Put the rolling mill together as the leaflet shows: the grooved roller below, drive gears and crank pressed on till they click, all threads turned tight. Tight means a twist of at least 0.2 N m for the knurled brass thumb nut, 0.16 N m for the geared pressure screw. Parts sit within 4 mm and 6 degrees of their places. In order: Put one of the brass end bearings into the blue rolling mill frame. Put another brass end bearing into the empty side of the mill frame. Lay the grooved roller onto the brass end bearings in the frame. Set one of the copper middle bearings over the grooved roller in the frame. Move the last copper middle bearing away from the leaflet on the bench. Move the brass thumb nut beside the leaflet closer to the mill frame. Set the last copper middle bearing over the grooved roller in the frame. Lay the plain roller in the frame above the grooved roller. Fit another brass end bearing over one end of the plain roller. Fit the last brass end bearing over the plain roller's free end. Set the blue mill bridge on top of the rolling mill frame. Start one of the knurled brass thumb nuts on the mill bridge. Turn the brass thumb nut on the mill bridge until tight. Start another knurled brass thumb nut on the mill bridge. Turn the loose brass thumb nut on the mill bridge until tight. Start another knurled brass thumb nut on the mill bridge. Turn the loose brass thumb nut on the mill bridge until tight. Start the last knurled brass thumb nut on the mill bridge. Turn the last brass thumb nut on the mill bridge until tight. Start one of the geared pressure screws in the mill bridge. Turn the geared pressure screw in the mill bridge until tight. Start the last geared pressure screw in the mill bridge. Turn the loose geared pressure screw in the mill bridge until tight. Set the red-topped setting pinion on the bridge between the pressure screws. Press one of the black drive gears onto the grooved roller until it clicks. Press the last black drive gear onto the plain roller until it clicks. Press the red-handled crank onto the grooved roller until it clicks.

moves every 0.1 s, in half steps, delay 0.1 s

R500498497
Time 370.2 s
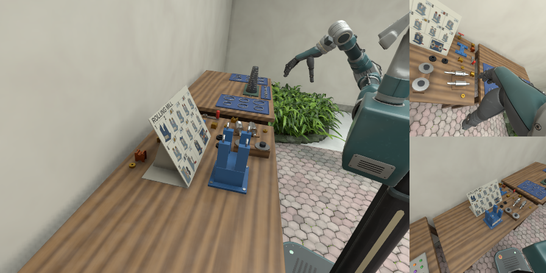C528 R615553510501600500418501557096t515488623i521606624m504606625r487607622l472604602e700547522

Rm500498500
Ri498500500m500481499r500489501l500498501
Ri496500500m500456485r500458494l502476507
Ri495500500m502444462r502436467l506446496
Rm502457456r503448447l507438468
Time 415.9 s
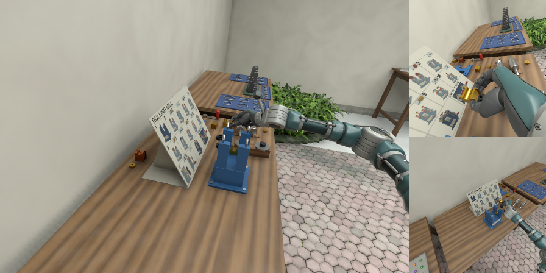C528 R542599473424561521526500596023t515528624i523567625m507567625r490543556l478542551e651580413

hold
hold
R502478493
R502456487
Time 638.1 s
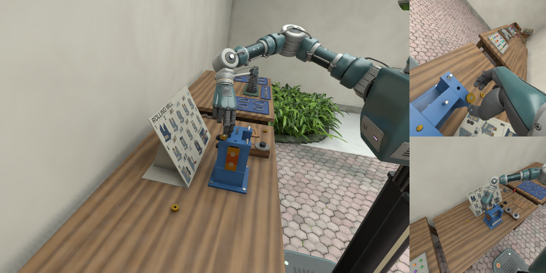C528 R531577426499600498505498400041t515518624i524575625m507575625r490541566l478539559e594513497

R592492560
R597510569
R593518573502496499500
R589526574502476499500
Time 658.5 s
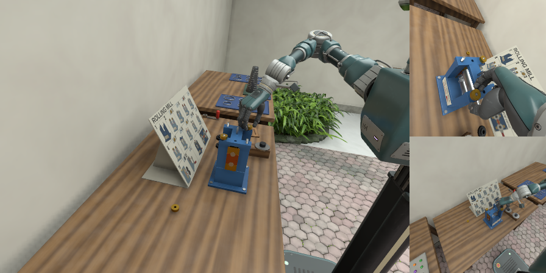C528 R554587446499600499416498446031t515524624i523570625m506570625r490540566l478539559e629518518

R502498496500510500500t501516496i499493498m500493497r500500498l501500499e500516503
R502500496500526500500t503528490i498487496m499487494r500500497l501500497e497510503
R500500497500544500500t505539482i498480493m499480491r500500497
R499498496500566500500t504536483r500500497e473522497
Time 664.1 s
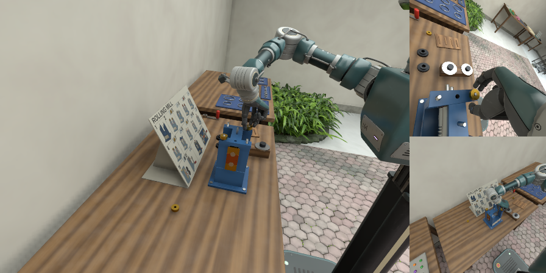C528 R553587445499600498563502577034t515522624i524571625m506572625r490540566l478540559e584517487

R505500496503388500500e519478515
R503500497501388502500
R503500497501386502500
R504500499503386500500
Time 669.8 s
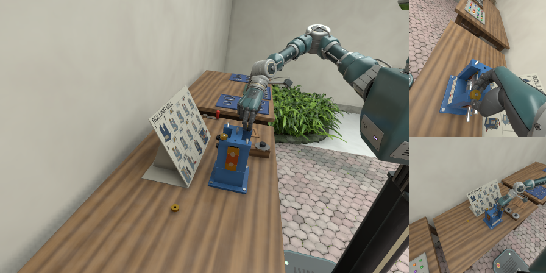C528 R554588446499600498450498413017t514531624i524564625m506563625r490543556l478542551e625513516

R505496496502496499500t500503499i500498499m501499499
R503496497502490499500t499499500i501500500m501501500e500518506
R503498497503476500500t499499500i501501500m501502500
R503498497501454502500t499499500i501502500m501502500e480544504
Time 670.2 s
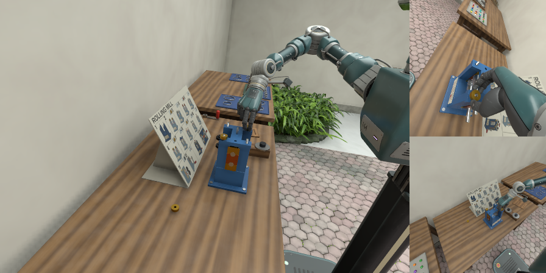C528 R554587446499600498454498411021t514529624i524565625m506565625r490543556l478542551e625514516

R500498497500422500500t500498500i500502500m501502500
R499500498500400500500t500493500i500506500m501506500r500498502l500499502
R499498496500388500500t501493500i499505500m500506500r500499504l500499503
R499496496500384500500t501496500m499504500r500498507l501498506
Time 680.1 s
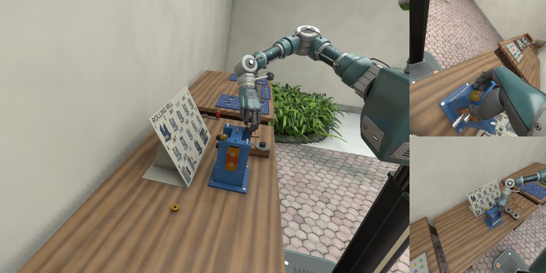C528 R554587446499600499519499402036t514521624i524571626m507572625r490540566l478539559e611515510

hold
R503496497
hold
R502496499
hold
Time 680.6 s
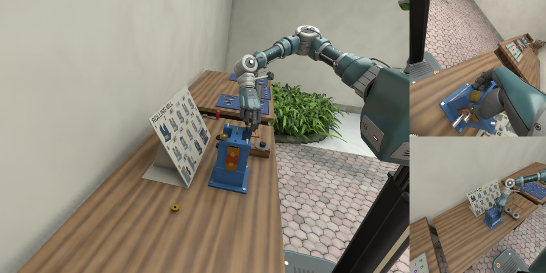C528 R554587446499600499519499402035t515521624i524571626m507572625r490540566l478539559e611515510

R502498499
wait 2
R500498497500498500500t500501500m500499500
R500498497500494500500
R502498496500482500500
R503498497500466500500
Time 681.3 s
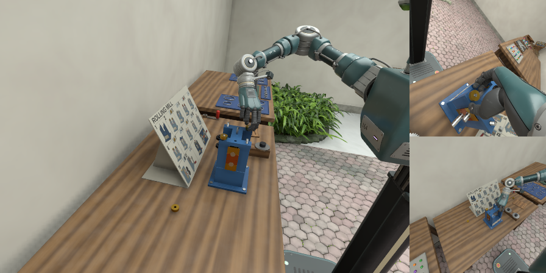C528 R554587446499600499522499402034t515522624i524571626m506571625r490540566l478539559e611515510

R500500497500440500500
R499500496500418500500
R499502496502408499500
R500504497503412500500
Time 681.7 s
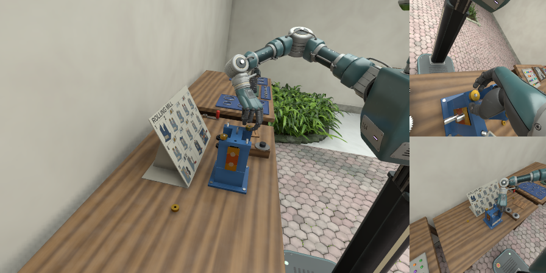C528 R553587446499600498563499422034t515522624i524571626m506571625r490540566l478539559e603516505

R500504497501442502500
R503502497500476500500
hold
hold
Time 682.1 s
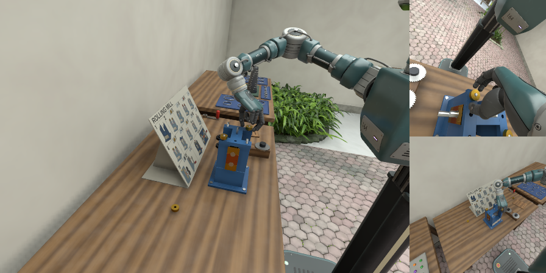C528 R553588446499600498585500448034t515522624i524571626m506571625r490540566l478539559e594517499

Rt500502500i500496500m500497500
R502500496500502500500t500508500i500494500m500492500
R503500497500506500500t500511500i500494500m500490500
R502498499500512500500t500504500i500494500m500495500
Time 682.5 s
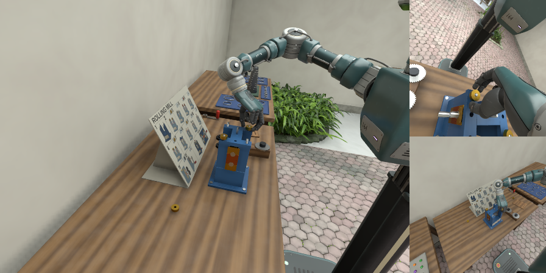C528 R553588446499600498584500446022t515528624i524566626m507565626r490540566l478539559e595517499

R502498499500526500500i500498500m500499500
R502500499500538500500t502514495i499492497m499492496r500500499l501500499
R502500499501542502500t504530488i498486494m499485492r500500497l501500498
R502498499501538502500t504531487i498486494m499484492
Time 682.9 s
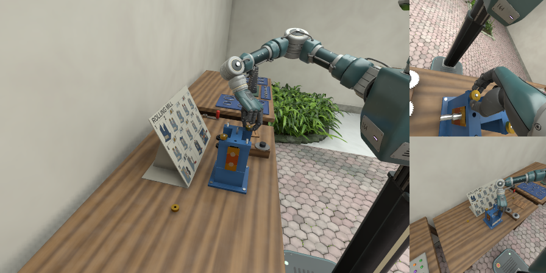C528 R554588446499600498573500431018t514530624i524563625m506565625r490540565l479539559e597518502

R503498497500534500500i497486495m499483492r500500497l501500497
R502498496500532500500t507533485i497486495m499481491r500500497e524494516
R502498496500532500500t508536483i497484494m499479490l500500498
R500498497500532500500t510536482r500500497l500500498
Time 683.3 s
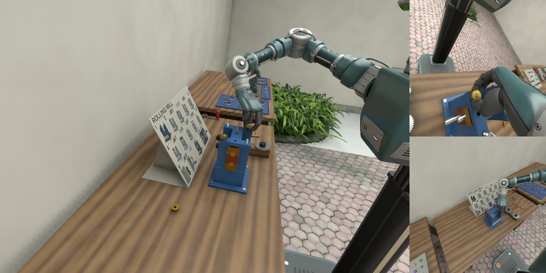C528 R554588446499600499554500416016t511532623i524561624m506565625r491540562l479540555e602517505

R500498497498522501500t511535483i496486494r500500497l500500498
Rt512533485i496487495m498480490l500501498
Rt512530486i496488495m498481491r500501498l500501498
Rt513529487
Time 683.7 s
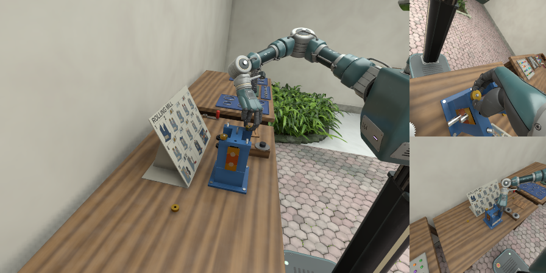C528 R554588446499600498544499410015t509532623i525561624m505564625r491540559l479540553e606517508

R499498496500504500500t513527489i497489496m501483493r499501498l500501498
R500498494500518500500m501484493r499501499
R502498496500532500500r499501499
R502498496501526502500t514526489r500502499
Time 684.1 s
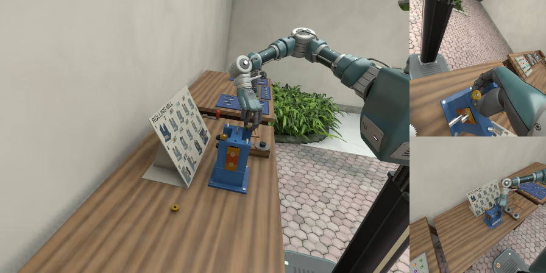C528 R554588446499600498537499407015t510532623i525561624m506564625r490541557l478541551e607517508

hold
Rt515525490i497490497
R499498496500502500500t516525490
Rt512519494i498493498m500488495
Rt504507499i499498499m500496499
R499498496500500500500t499500500i500501500m500501500
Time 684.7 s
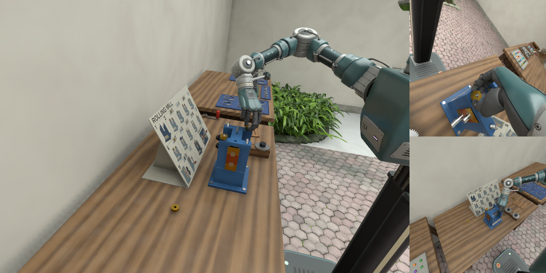C528 R554588446499600499530499405016t510531623i525560625m506565625r490543556l478541551e609517509

R499498496500496500500t500499500i500502500
R497498497501492502500t501499500i500502500m500502500
R499498496501482502500t501498500i499502500m500502500
R500496497501468502500t501494500i499505500m500506500r500499501l500499501
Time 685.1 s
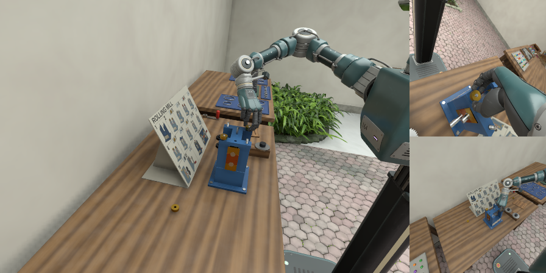C528 R554587446499600499533499406021t509529623i526563625m506567625r490543556l478541551e608517509

R502498499500434500500t504491500i499509500m500506500r500499502l501498503
R502500499500410500500t505493501i499510500m500503500r500498506l500498505e432504453
R499502496502432499500t504497501i499505500r500499504
R502500496502470499500
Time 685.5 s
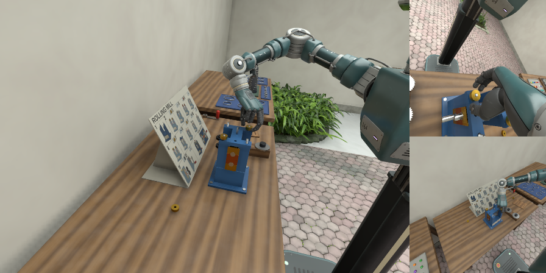C528 R553587446499600498572500431036t513521624i524573625m506572625r490541560l478539554e600517503

Rt501501500i499498500r500500502l500501503
hold
Rr500500502
Rr500500502l501500501
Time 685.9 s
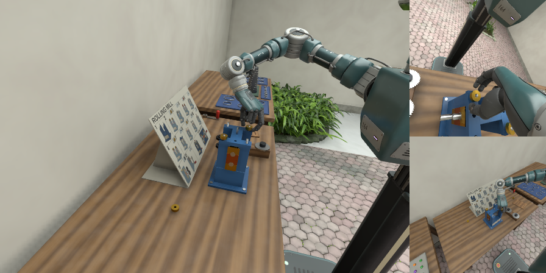C528 R554588446499600499576500435035t514522624i523572625m506572625r490541563l478540558e597517501

R499500496r500500502
R499500496r500500502l500500501
Rr500500502l500499501
hold
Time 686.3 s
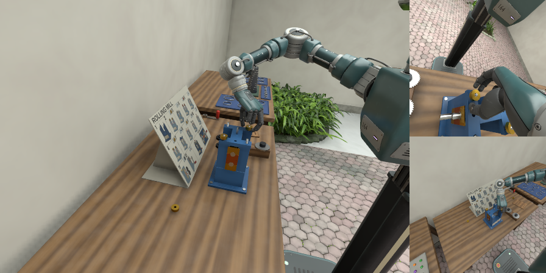C528 R553588446499600499576500435034t514522624i523571625m506572625r490541566l478539559e597517501

hold
Rt501505500i500496500m501494500
Rt501511500i500490500m501489500
Rt501506500i500494500m500495500
Rt501510498i500496499m499495498r500500499l500500499
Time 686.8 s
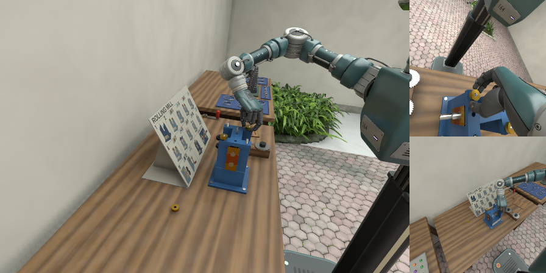C528 R553588446499600499576500435022t515528624i523566625m507565626r490541566l478539559e597517501

Rt502522492i499491497m499490495r500500497l501500498
Rt504535484i498484494m499483492l501500497
R502498496500502500500t504536482i498482493m499482491r500500497
R502498496500506500500t504536483i497481493m499480491r500500497l501500497
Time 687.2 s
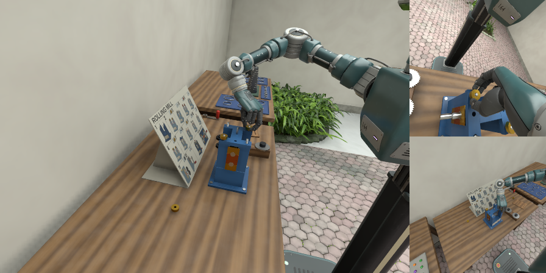C528 R553588446499600499576500435017t516532623i524564625m506564625r490540563l479539557e597517501

R505498496500524500500i497481493
R505498496500554500500r500500497l500501498
R505498496501578502500t504536482r500500497l500500498
R505498496498586501500t506535483m502484493l500500498e567494543
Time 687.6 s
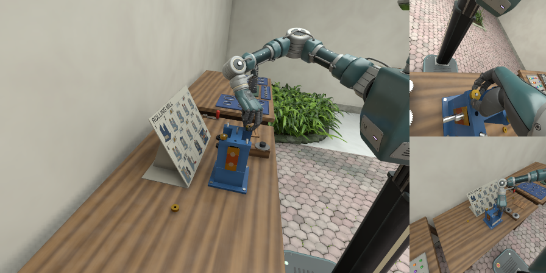C528 R553588446499600499558499418015t512532623i525562624m504562624r491540560l479540554e600517504

R503498495498586501500t509533484i496485494m502484492r500501497l500501498
R502498496500586500500t512531486i496488495m501484492
R499498496500570500500t516528489i496490497m499485494r499501498l500501499e556510531
R500498497500538500500t518525490i497490497m498486494r499501499l500501499
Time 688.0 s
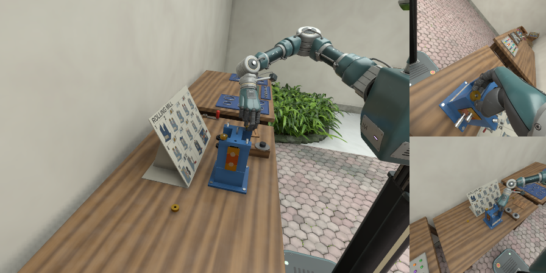C528 R554588446499600499502499400013t504533622i524560624m507563625r491541557l479540552e613516511

Rt519524491i498491497m498487494
Rt520522492m499488495r500502499l500501499
Rt520521493i497491497m500491496
Rt510511497i498495498m500496498r500501500
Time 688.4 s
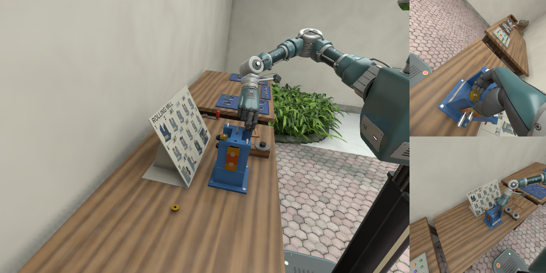C528 R553588446499600498492498400013t507533623i525562625m506560624r490543556l478542551e617517514

Rt499500500i500499500m500501501r500499500l500500501
R506496498t499499500i500500499m500502501
Rt500499500i500501500m500502500r500499500
R504496499t501498500i500502500m500503500
R504496499i500502500m500503499
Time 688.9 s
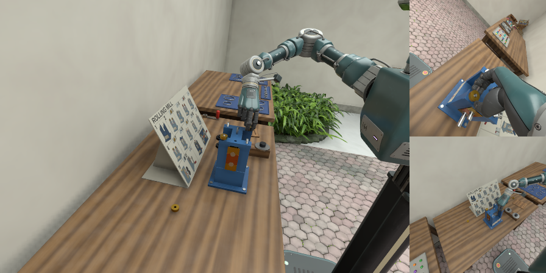C528 R553587446499600498492498400017t505531623i525564625m506563625r490542556l478542552e617517514

R504492499t505490501i499509501m500509500r500500503l500500501
R503488497t507487501i499511501m501514500r500499504l501498505
R500478497t507490501i499508500m501511500r500497505l501499503
R500470497t505495501m501504501r500499506l500499502
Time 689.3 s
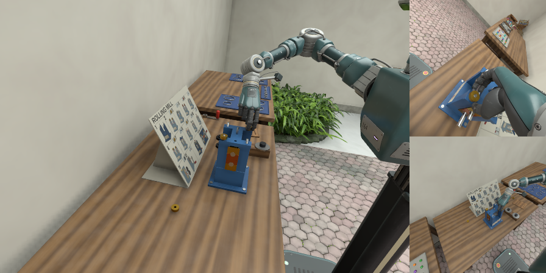C528 R554586446499600499492498400034t509523624i524572626m506572625r490541559l478541553e618516514

R502462499i500501500l501498503
R502460499t502500500m500498500r500501503l501498503
R502466499r500500502l501499503
R502482496
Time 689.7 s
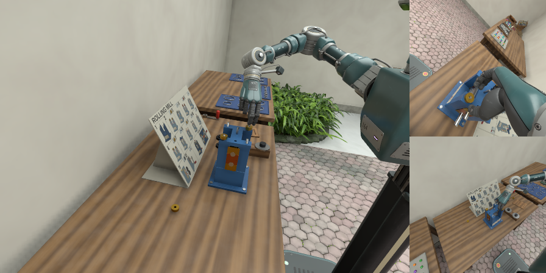C528 R554579446499600499492499400043t514518624i524575625m507576626r490540564l479538557e619514514

Rr500500501
Rl500500501
hold
B500502505
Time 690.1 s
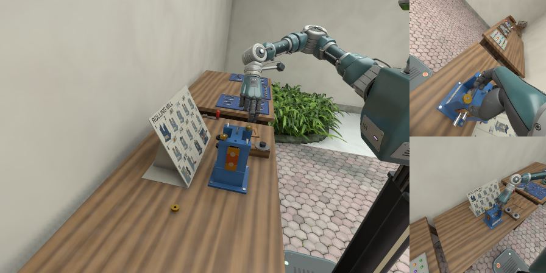C528 R554577446499600499492499400042t515518624i524575626m506575625r490540566l479539559e619514514

B501507518
B501514533
B501517539
B501514530
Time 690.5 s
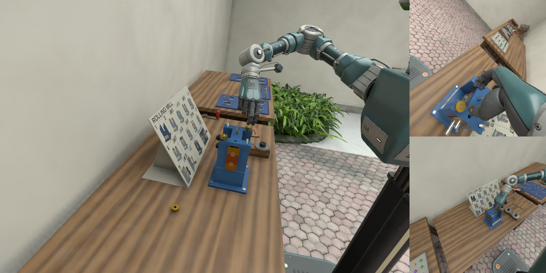C528 R549577434499600498500498400042t515518624i524575626m506575625r490540566l479539559e609513506

hold
hold
hold
hold
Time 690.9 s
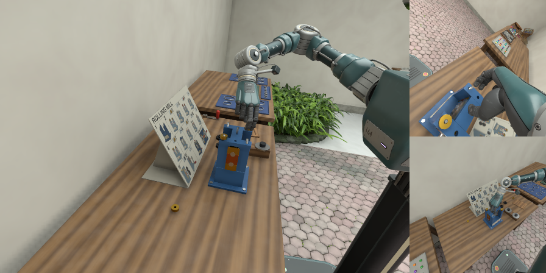C528 R548577430499600498502498400042t515518624i524575626m506575625r490540566l479539559e607514504

hold
hold
hold
hold
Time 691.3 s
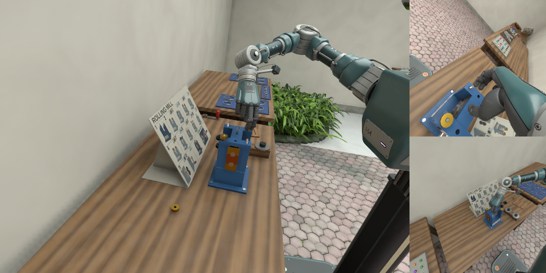C528 R548577430499600499502499400042t515518624i524575626m506575625r490540566l479539559e606514504

hold
hold
R501496489498464510500
R497494481497426521500
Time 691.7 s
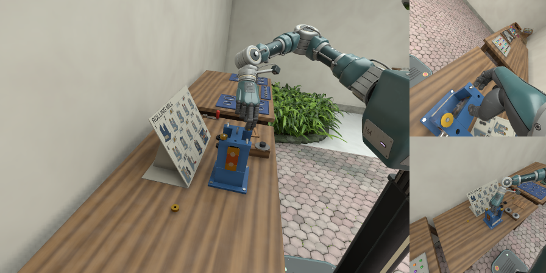C528 R548577430499600498503499400042t515518624i524575626m506575625r490540566l479539559e606514504

R495494476495408525500
R495494476495406525500
R496496477495406525500
R494496478497406527500e450500461
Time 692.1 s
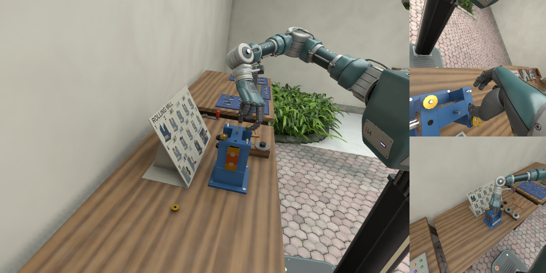C528 R546575425484598490562502422042t515518624i524575626m506575625r490540566l479539559e597516499

R488498474501408523500e448490453
R484500466508408522500
R480506462513408521500
R479508460516408521500
